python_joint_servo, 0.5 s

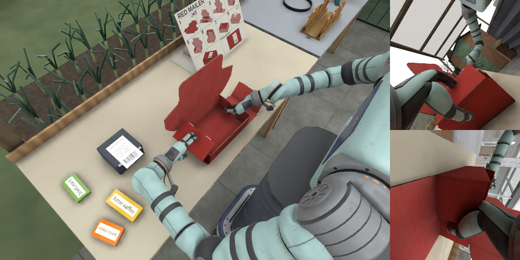R joints 19 44 -50 106 24 -28 -30, 445 -121 36, 77 -2 -64, 4 100 1, 0, tips 13 33 104, 18 42 105, 4 43 105. L joints 21 31 -16 73 145 -92 -68, 427 150 91, 3 -72 -69, -3 69 -72, 65, tips 13 0 104, 18 -78 105, 4 -78 106. Torso joints 305. Base. Camera 166 457 829, 33 -42 -84, -76 -65 3
right.servo_j([0.335, 0.767, -0.879, 1.858, 0.417, -0.483, -0.522])
right.gripper.move(0.000)
right.move_thumb(0.013, 0.033, 0.104)
right.move_index(0.018, 0.042, 0.105)
right.move_middle(0.004, 0.043, 0.105)
left.servo_j([0.359, 0.534, -0.272, 1.281, 2.538, -1.597, -1.183])
left.gripper.move(0.065)
left.move_thumb(0.013, 0.000, 0.104)
left.move_index(0.018, -0.078, 0.105)
left.move_middle(0.004, -0.078, 0.106)
torso.move(0.305)
base.move(0.000, 0.000, 0.000)

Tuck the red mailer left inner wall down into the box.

right.servo_j([0.319, 0.756, -0.872, 1.844, 0.388, -0.467, -0.532])
right.move_thumb(0.020, 0.058, 0.091)
right.move_index(0.016, 0.023, 0.095)
right.move_middle(0.004, 0.038, 0.101)
left.servo_j([0.420, 0.478, -0.326, 1.245, 2.493, -1.599, -1.177])
left.move_middle(0.004, -0.078, 0.105)
